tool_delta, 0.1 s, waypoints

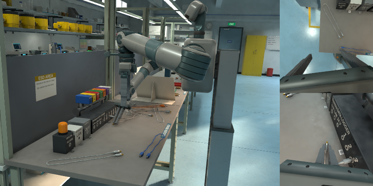R -153 580 1720, -33 82 -47, -81 0 58, 13. L -54 257 1071, 0 100 0, 5 0 100, 128. Base. Camera 1405, 1 21 98, 100 -4 0

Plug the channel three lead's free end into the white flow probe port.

R514500466500499501488 L500500500 B500500501
